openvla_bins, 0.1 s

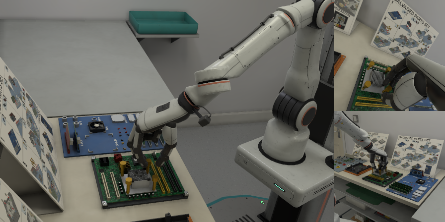R -43 139 1189, -11 86 49, -99 -12 0, 22, tips 22 45 177, 34 85 177, 8 92 179, -14 57 94, -30 56 84. Base. Camera 791, 11 -86 -49

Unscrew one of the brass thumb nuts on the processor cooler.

122 127 128 128 128 128 37 128 128 128 128 129 128 128 128 128 128 128 128 128 128 128 128 128 128
